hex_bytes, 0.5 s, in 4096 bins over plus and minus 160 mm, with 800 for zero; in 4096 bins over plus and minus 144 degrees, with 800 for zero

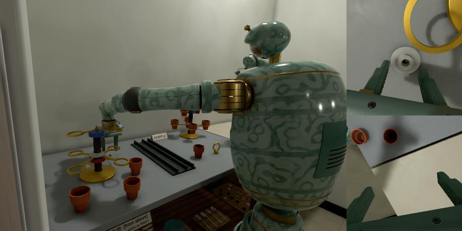R 466 91 1202, 0 100 1, -50 -1 87, 110. L -303 367 902, 0 100 1, -78 1 -63, 50. Base. Camera 408, 1 20 98, 100 -4 0

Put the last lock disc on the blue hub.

80080080080080080000081A81184680080280293E800800800
